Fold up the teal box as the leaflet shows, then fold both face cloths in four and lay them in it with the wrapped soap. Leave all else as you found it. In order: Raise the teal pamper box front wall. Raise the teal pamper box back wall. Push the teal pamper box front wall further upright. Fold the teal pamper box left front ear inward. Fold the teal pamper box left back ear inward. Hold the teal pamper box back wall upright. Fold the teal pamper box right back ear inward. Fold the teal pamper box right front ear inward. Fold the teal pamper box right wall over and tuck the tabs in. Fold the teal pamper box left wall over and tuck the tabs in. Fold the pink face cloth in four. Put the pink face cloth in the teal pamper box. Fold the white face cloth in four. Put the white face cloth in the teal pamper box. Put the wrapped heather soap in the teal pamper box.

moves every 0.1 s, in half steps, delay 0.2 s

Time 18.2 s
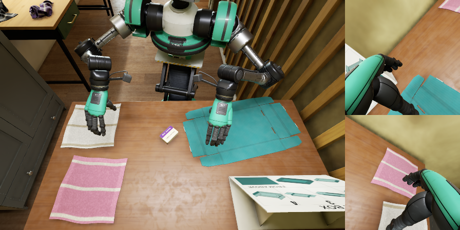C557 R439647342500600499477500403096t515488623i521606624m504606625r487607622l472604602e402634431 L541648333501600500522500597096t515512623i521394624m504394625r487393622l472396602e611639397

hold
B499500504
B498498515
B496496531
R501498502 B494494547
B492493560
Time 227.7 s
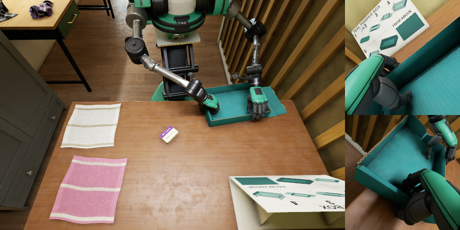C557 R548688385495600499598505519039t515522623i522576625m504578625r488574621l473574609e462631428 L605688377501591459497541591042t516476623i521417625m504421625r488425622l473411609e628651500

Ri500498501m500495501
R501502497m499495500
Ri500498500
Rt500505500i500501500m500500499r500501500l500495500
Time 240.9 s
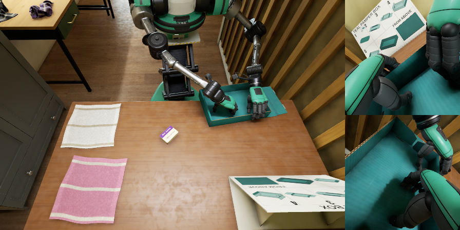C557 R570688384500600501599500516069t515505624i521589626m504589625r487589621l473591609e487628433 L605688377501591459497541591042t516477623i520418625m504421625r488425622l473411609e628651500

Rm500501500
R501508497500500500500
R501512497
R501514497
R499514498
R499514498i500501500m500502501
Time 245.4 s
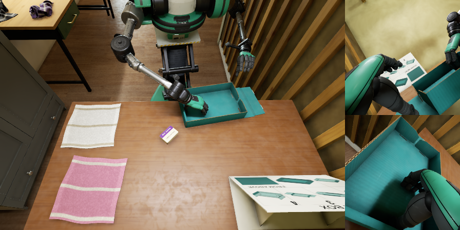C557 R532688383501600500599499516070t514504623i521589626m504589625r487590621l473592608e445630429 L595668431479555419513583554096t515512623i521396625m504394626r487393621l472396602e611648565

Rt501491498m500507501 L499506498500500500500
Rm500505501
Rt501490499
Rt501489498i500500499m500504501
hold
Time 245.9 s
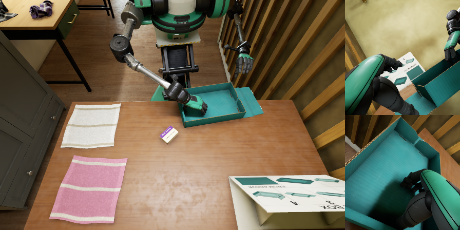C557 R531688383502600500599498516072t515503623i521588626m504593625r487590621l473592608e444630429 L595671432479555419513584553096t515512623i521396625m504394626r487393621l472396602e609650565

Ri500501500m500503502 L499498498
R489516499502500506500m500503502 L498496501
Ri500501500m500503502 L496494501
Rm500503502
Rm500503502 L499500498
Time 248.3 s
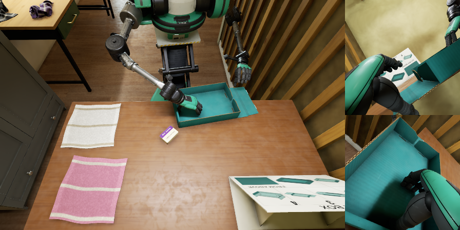C557 R525689383502600500599498516075t514499622i521589625m504590625r487590621l473592608e439630430 L596683426479554418513584552096t515512623i521396625m504394626r487393621l472396602e607659558

R489524499
Rm501500502
R489524499
Rt501494499i500501500
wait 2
L501500491
R489526499 L503500482
L503502476
L504502473
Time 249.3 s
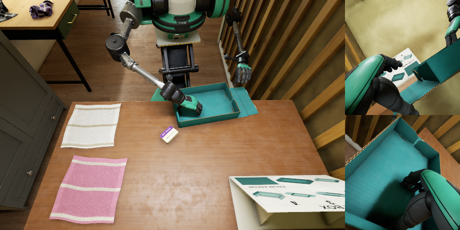C557 R525689383502600500599498516076t515499622i521589625m504590625r487590621l473592608e439630430 L596683426479554418514584552096t515512623i521396625m504394626r487393621l472396602e607659558

Rt500495499m500500503 L502500474
L503492476500498500500
L502486480
L501476483
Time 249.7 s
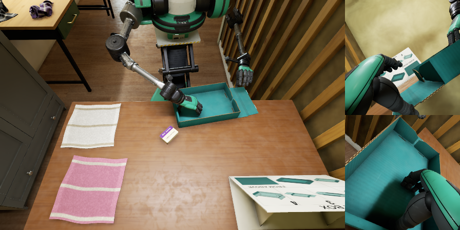C557 R525689383503600500599497516076t515498622i521590625m505589625r487590621l473592608e439630430 L597683421479554418514584552096t515512623i521396625m504394626r487393621l472396602e610660554

Rm500501502 L498468486
Rm500501502 L495460491t499496501
Rt499495498 L490456495t499495502
L486454494t499493502
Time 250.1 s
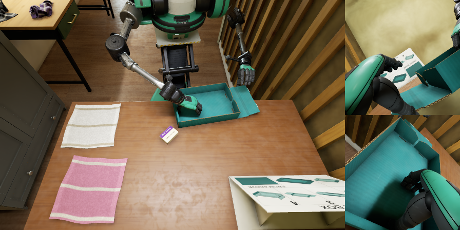C557 R525689383503600499599497516076t515498622i521590625m504589625r487590621l473592608e438630431 L597678419480554418513584553096t516516622i521396625m504394626r487393621l472396602e612660552

Rt499495499 L481456492
L478458490500502500500t499492503
L474462491t499492503
L470466491t499491503
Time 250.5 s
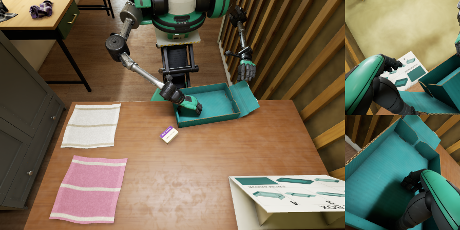C557 R525689383503600500599497516076t515498622i521590625m504589625r487590621l473592608e438630431 L594669418480554418513584552096t516516622i521396625m504394626r487393621l472396602e614657552

Rm501502502 L468472491
Rt498496498 L467478489
L470484491
L470486493t502496501
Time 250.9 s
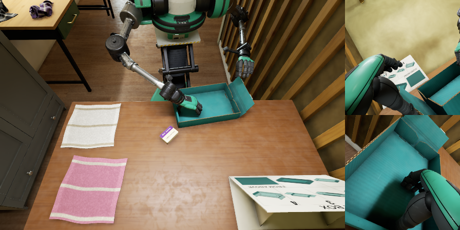C557 R525689383503600500599497516077t515497622i521590625m504589625r487590621l473592608e438630431 L589663417479554418513584552096t513511623i521396625m504394626r487393621l472396602e617656551

Rt498495499m501503502 L472490492
L474492491t503498501
L477494493t503499501
L479496494t504500500
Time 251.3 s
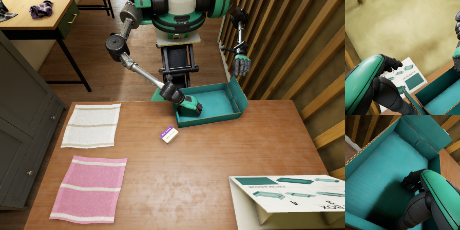C557 R525689383503600499599497516076t515498621i521590625m504589625r487590621l473592608e438630431 L583660416479554418513584552096t513509624i521396625m504394626r487393621l472396602e616657549

L486498494
Lt504500500
Rm501503503 Lt504501500
hold
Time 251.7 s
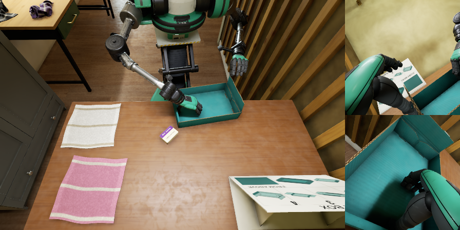C557 R525689383503600499599497516076t515498622i521590625m504589625r487590621l473592608e438630431 L580659415479554418513584552096t514510623i521396625m504394626r487393621l472396602e616659547

Rm501504503
Lt503501500
Lt503502500
L504504501t503500500i499500500m500502500r500501500l500501500
L516508505504504499500i499500500
L528512508506506498500t500497501i500501500m500500499r500503500l500502501
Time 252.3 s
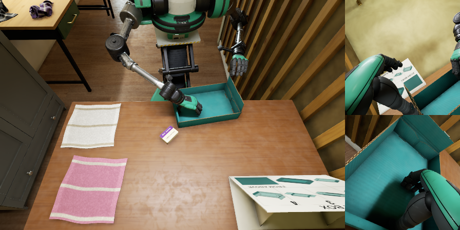C557 R525689383503600499599497516076t515498622i521590625m504589625r487590621l473592608e438630431 L580659415479554418514584552096t515511624i521396625m504394626r487393621l472396602e616659547

R490526501t498495499m501504502 L530514507504506501500t500499501m500502500l500501501
L530516509504504501500t499497501i501503501m500505500r500504500l500502501
L530518509504506499500t500491502i500504502m500502501l500502501
L531518511506508498500t501479503i500510503m500504501r500505500l500504502
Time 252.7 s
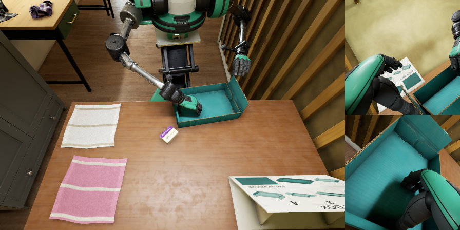C557 R525688383503600499599497516076t515499622i521590625m504589626r487590621l473592608e438630431 L584661417477556420516583553096t515509624i521397625m504395625r488396621l472398603e619654549

Rm501504501 L533518512506510498500t502464501i499518503m500507501
L533516512508512498500t502467499i499516502m500508500l500502501
L534518514510514497500t502468495i499516501m500508500e525454500
L534518514510516497500t499520498i501493498m500512499r500514500l500510503
